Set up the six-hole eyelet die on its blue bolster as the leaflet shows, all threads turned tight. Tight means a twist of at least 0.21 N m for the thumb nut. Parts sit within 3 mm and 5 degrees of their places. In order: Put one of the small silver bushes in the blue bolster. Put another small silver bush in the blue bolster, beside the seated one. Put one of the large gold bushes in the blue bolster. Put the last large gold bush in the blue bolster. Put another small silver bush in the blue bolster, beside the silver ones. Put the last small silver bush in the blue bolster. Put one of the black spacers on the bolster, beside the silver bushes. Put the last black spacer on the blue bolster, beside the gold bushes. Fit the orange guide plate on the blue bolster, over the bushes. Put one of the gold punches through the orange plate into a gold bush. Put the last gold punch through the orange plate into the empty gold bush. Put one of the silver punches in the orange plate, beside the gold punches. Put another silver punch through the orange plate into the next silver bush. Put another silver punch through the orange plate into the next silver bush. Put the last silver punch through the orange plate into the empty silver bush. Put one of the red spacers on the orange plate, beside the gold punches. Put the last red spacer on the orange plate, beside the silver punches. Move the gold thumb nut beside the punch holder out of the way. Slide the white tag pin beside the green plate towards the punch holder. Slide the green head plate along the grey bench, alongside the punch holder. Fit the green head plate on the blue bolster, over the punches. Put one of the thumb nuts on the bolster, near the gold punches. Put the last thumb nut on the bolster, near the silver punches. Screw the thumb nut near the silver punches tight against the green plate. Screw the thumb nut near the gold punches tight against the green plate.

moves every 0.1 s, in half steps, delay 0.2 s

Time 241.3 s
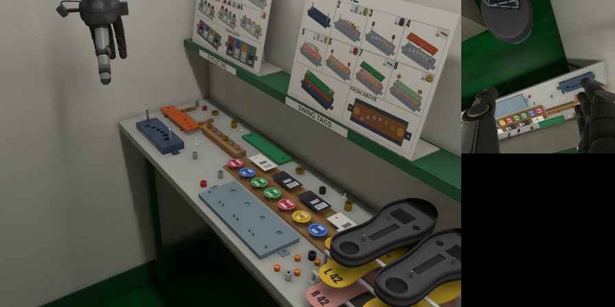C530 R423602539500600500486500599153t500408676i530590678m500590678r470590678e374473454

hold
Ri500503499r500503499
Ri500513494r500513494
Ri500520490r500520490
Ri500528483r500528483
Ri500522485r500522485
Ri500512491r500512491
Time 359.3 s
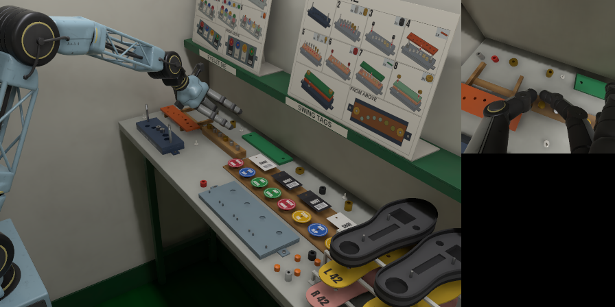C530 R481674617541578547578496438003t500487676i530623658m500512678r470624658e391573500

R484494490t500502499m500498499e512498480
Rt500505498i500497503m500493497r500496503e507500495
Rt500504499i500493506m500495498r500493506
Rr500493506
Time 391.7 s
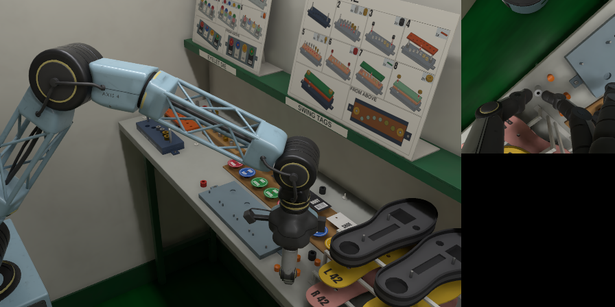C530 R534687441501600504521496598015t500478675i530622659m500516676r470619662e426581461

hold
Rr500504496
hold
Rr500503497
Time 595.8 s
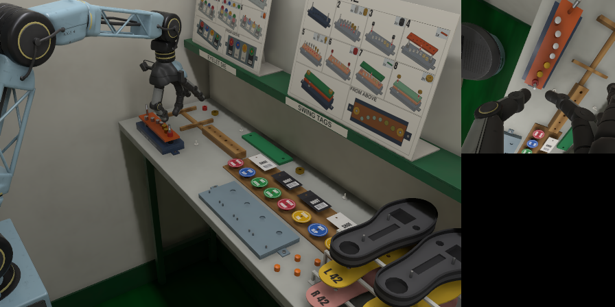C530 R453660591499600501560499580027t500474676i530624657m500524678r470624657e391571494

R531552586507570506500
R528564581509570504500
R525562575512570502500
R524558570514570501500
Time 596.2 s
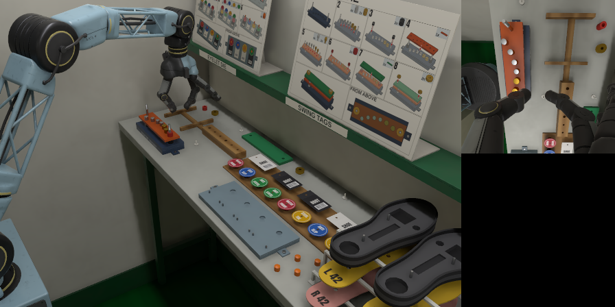C530 R460664608496600505589501545027t500474676i530624657m500524678r470624657e398580507

R522556570514570501500
R522554572515570499500
R521550578515570497500
R519540586515568495500
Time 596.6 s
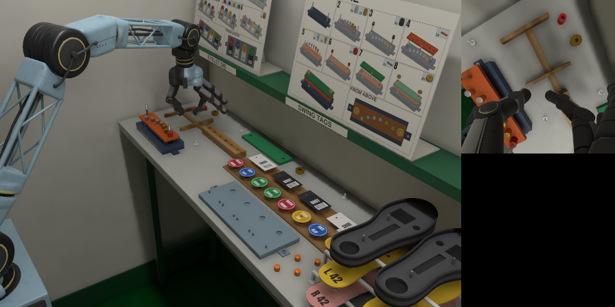C530 R465676623500599514600501497027t500474676i530624657m500524678r470624657e401587517

R518530592516568493500
R514520599514566491500e485550564
R512512601514560491500e498558561
R514504601513552488500e510566559
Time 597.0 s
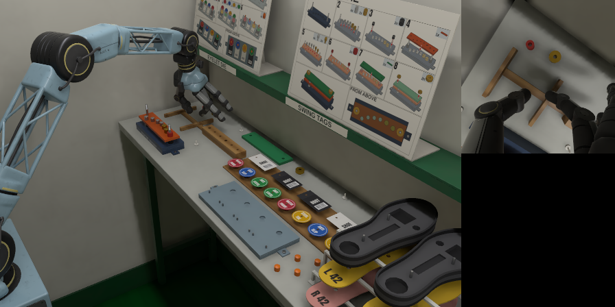C530 R469683640511597520587500451027t500474676i530624657m500524678r470624657e399595529

R511502592510544490500e517570555
R506508571508530491500e516558540
R506514542505516495500e514540521
R505510517505506497500
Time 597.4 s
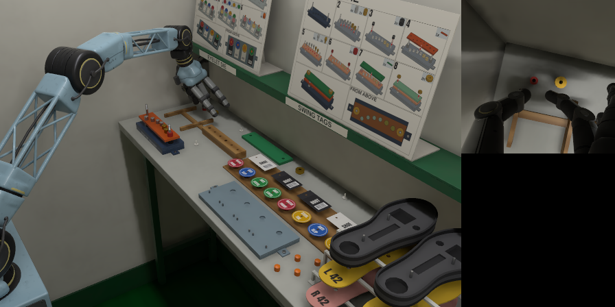C530 R472683659524595520565500424027t500474676i530624657m500524678r470624657e401609542

hold
hold
hold
hold
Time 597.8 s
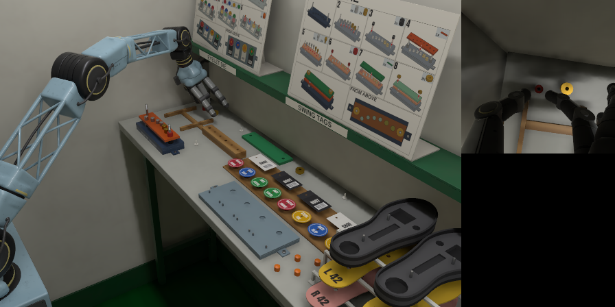C530 R472685663527594521562500421027t500474676i530624657m500524678r470624657e403614545

hold
R509502504
R517506506
R515512505
R506514501
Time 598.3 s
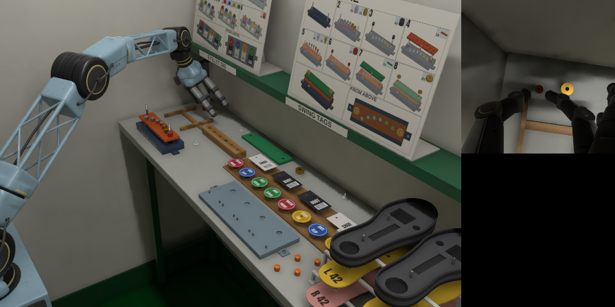C530 R473685663527594522562500421027t500474676i530624657m500524678r470624657e403614545

R500514500
R500516500
R500510500
hold
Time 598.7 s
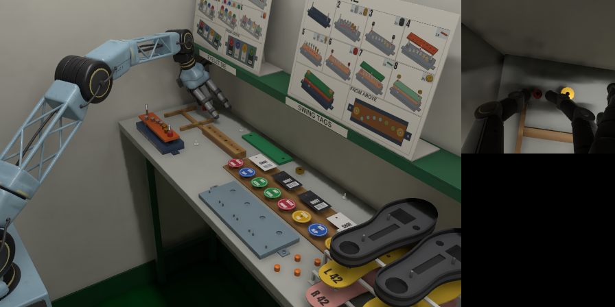C530 R475688664527594521562500421027t500474676i530624657m500524678r470624657e404616546

R500502498
hold
Rt500501500
R500502500
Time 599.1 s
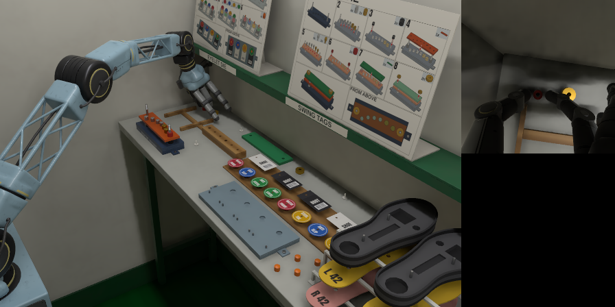C530 R475689664527594522562501421027t500474676i530624657m500524678r470624657e404616546

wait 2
Rt500503500m500497500
Rt500505500m500496500
hold
Rt500505500m500496500
Rt500505500m500496500
Rt500505500m500496500
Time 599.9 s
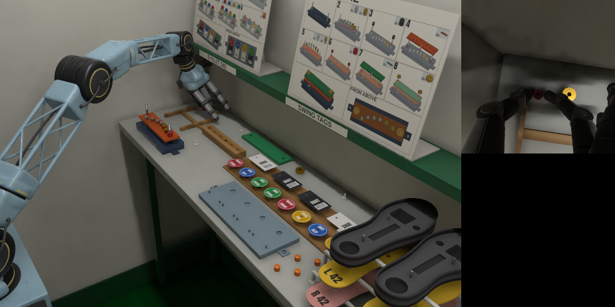C530 R475689664526594522562501421020t500477676i530624657m500521678r470624657e404616546

Rt500505500m500496500
Rt500502499i500499501m500497499r500499501
R502502498t500504498i500496504m500492497r500493506
Rt500505497i500493506m500491496
Rt500507498i500492506m500491497r500492506
